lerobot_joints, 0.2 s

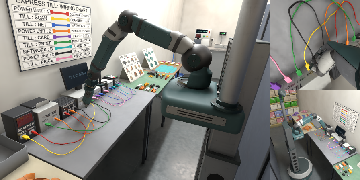R joints 4 62 87 9 -117, 681 -83 864, 51 -58 -63, -4 72 -69, 1, tips 19 35 108, 18 56 108, 6 45 63. Torso joints 752. Base. Camera 22 709 1343, 36 -86 -36, -91 -40 5
{"j1.pos": 4.3, "j2.pos": 61.7, "j3.pos": 86.8, "j4.pos": 8.9, "j5.pos": -116.5, "grip.pos": 1, "thumb_x.pos": 19.4, "thumb_y.pos": 35.0, "thumb_z.pos": 107.6, "index_x.pos": 18.5, "index_y.pos": 56.5, "index_z.pos": 108.2, "middle_x.pos": 6.5, "middle_y.pos": 45.2, "middle_z.pos": 62.9, "t1.pos": 751.5, "forward.pos": 0.0, "left.pos": 0.0, "turn_left.pos": 0.0}

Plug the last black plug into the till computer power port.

{"j1.pos": 3.4, "j2.pos": 65.6, "j3.pos": 81.7, "j4.pos": 10.3, "j5.pos": -117.0, "grip.pos": 0, "thumb_x.pos": 22.3, "thumb_y.pos": 63.5, "thumb_z.pos": 83.9, "index_x.pos": 25.5, "index_y.pos": 30.5, "index_z.pos": 85.3, "middle_x.pos": 6.5, "middle_y.pos": 44.6, "middle_z.pos": 63.0, "t1.pos": 751.5, "forward.pos": -0.1, "left.pos": 0.0, "turn_left.pos": 0.0}
